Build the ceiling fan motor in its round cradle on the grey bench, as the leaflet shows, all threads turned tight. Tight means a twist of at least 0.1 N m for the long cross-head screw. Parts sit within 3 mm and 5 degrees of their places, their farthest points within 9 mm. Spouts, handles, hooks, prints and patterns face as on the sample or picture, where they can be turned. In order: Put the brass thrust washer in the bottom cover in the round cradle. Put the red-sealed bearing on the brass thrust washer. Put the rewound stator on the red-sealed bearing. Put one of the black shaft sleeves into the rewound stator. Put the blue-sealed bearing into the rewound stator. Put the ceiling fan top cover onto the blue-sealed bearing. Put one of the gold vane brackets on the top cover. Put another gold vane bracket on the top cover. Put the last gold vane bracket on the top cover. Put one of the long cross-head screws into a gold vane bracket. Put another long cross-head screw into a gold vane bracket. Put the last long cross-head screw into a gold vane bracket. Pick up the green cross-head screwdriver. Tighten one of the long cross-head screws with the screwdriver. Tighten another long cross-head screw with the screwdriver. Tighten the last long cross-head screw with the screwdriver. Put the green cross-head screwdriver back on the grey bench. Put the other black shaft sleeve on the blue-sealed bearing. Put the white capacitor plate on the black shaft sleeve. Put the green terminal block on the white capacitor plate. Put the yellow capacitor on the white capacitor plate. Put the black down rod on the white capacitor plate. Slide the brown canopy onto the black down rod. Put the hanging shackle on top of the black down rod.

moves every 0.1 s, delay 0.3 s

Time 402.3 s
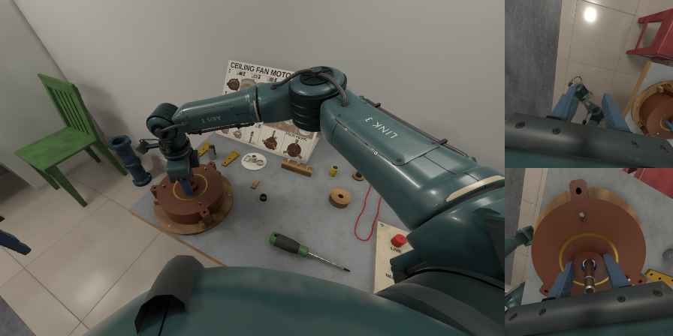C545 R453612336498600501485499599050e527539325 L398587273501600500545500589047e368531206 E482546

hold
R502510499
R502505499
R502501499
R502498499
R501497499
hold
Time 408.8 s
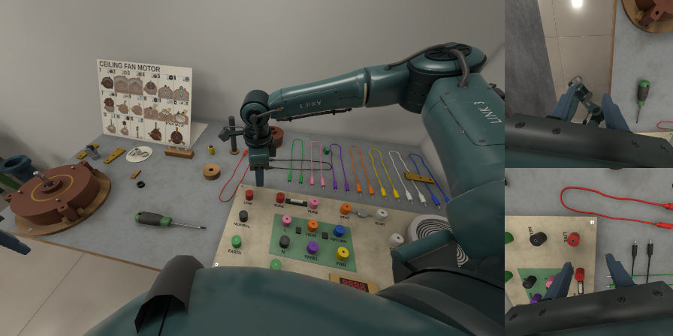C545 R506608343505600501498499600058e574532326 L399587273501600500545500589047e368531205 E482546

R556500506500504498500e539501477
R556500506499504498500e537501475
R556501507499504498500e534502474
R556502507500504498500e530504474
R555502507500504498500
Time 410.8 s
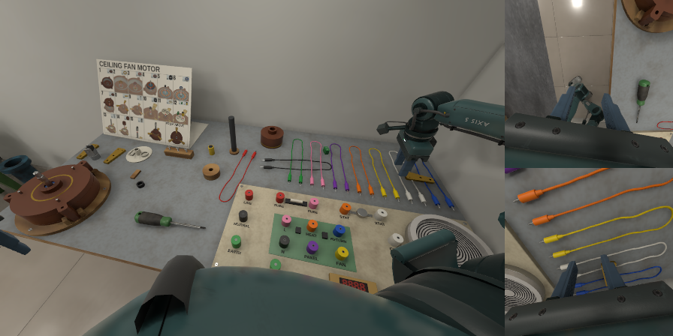C545 R624614357517598496526499596042e622541286 L399587273501600500545500589047e368531205 E482546

R520517503e494503512
R508515501e496503508
R501509500
R500503500
R500501501500501500500
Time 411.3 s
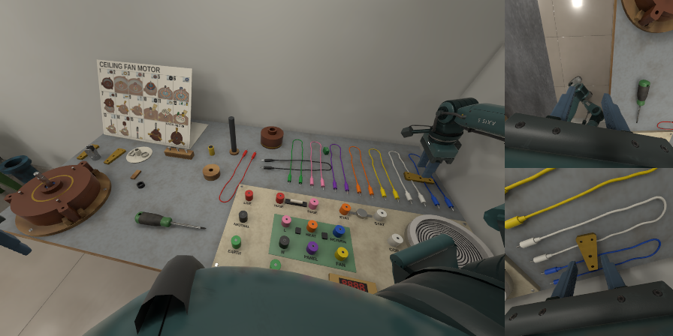C545 R645620359519598494530500595042e619541292 L399587273501600500545500589047e368531205 E482546

R500500501
hold
hold
hold
R499500500
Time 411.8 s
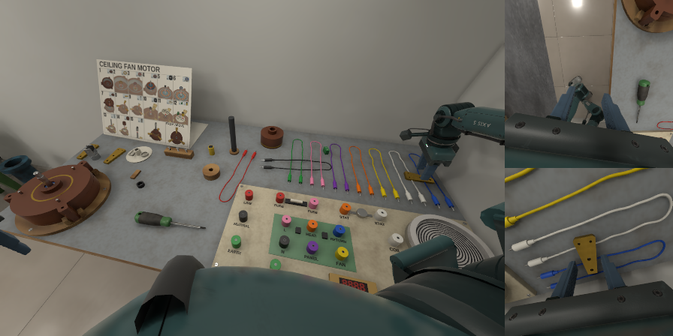C545 R645622359519598494531500595042e618542294 L399587273501600500545500589047e368531205 E482546

hold
hold
hold
R501507499500501500500
R503514499500502499500
R503515499
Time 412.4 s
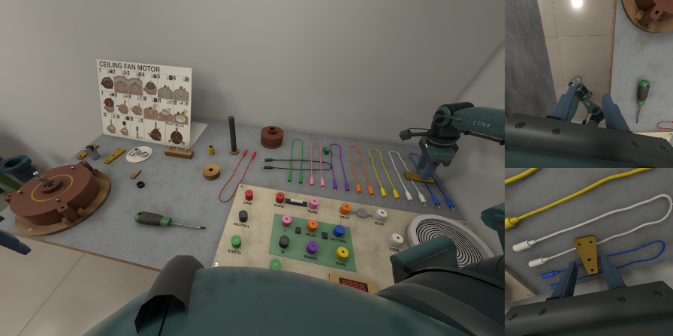C545 R645622359520598494531499595042e618542294 L399587273501600500545500589047e368531205 E482546

R502510500
R501505500
hold
hold
R500500500500500500460
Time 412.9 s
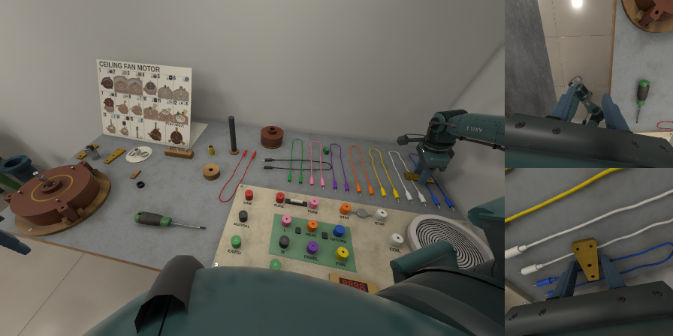C545 R646627359520598494533499594042e617543296 L399587273501600500545500589047e368531205 E482546

hold
hold
hold
hold
hold
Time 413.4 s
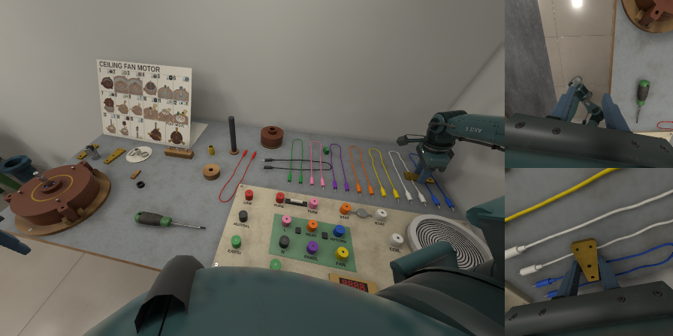C545 R646628359520598494533499594031e617543296 L399587273501600500545500589047e368531205 E482546

R499491500
R496483499
R483481495500499500500
R469484492500498500500
R456488490500497500500
R449491488500497500500
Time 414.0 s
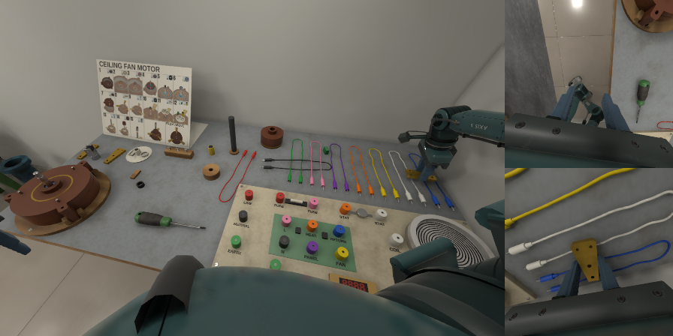C545 R645623359520598494533499595030e618542294 L399587273501600500545500589047e368531205 E482546

R446493487500496500500
R446493487500496501500
R445493487499497501500
R445493487499497500500
R446494487499497500500
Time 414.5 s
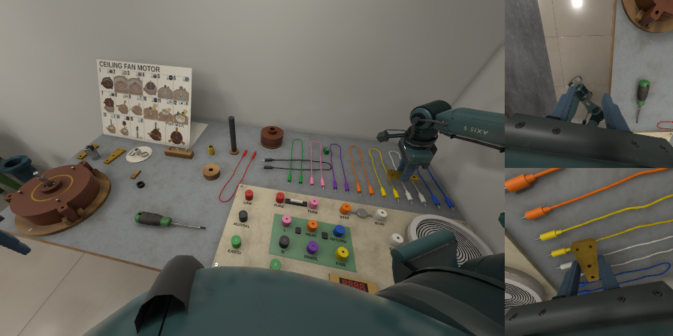C545 R620617353521598496527498596030e623541285 L399587273501600500545500589047e368531205 E482546

R447494487500497501500
R446493487500497501500
R446493487499496500500e489493519
R446493487499496500500e485491523
R447494487500497501500e482491525
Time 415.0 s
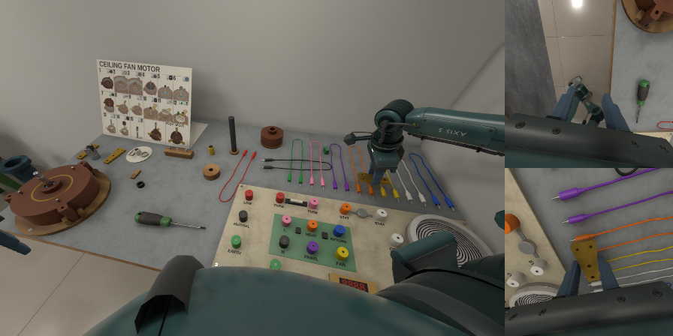C545 R589613345521598497521499598030e621541288 L399587273501600500545500589047e368531205 E482546

R451495488500497501500
R456495489
R467497492500498500500
R479499495
R491499498
